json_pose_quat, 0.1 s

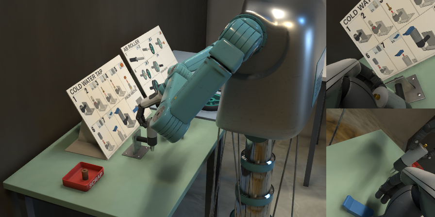R 369 -25 50, 0 0 -100, -5 100 0, 37, tips 15 21 125, 21 73 126, 4 72 125. L 373 135 140, 0 0 -100, -91 -41 0, 32, tips 16 -20 124, 21 -68 125, 3 -67 125. Base. Camera -300 1354 886, 41 -80 -44, -89 -45 -1
{"right": {"position": [0.369, -0.025, 0.050], "rotation": [0.001, 0.026, -1.000, 0.000], "gripper": 0.037, "thumb": [0.015, 0.021, 0.125], "index": [0.021, 0.073, 0.126], "middle": [0.004, 0.072, 0.125]}, "left": {"position": [0.373, 0.135, 0.140], "rotation": [0.000, 0.840, -0.542, 0.002], "gripper": 0.032, "thumb": [0.016, -0.020, 0.124], "index": [0.021, -0.068, 0.125], "middle": [0.003, -0.067, 0.125]}, "base": [0.000, 0.000, 0.000]}

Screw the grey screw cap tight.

{"right": {"position": [0.368, -0.025, 0.050], "index": [0.021, 0.073, 0.125]}, "left": {"position": [0.373, 0.134, 0.140], "rotation": [0.001, 0.696, -0.718, 0.002], "gripper": 0.017, "thumb": [0.015, -0.030, 0.122], "index": [0.020, -0.059, 0.123], "middle": [0.004, -0.063, 0.124]}}
